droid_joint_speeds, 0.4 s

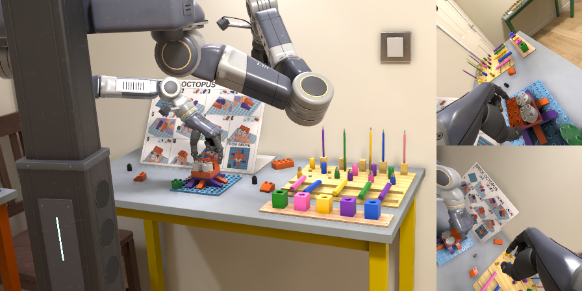R joints 83 70 -55 121 76 -94 16, 398 -319 312, 0 0 -100, 99 17 0, 9, tips 15 30 124, 15 64 126, 6 43 74, -10 40 66, -22 40 59. L joints 5 66 -89 67 90 -51 -41, 444 -134 73, 0 0 -100, 8 100 0, 39, tips 15 -10 124, 15 -83 125, 6 -44 70, -10 -40 62, -21 -39 56. Torso joints 601. Base. Camera -1179 -675 600, 92 29 -27, 28 -96 -7

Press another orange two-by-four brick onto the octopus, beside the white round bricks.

[0.00, 0.00, 0.00, 0.00, 0.00, 0.00, 0.00, 0.91, 0.000, 0.000, 0.000, 0.000, 0.000, 0.000, 0.000, 0.000, 0.000, 0.000, 0.000, 0.000, 0.000, 0.000, 0.000, 0.00, 0.02, 0.01, 0.02, 0.00, -0.02, 0.02, 0.75, 0.000, 0.000, 0.000, 0.000, 0.002, -0.002, 0.000, 0.000, -0.007, 0.000, -0.001, -0.007, -0.001, 0.000, -0.005, 0.000, 0.000, 0.000, 0.000]
